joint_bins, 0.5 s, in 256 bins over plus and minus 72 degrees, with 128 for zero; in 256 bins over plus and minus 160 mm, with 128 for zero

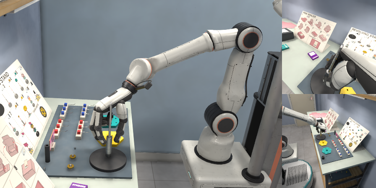R joints -2 -11 128 32 38 -43, 530 140 110, -5 32 -95, 98 20 2, 30, tips 21 41 176, 34 92 178, 9 92 178, -14 57 94, -31 56 85. Torso joints 334. Base. Camera 543 1111 721, -11 -91 -40, -99 8 9

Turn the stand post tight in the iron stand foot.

137 156 99 119 185 52 56 128 128 128 128 128 128 128 128 128 128 128 128 128 128 128 128 128 128 128
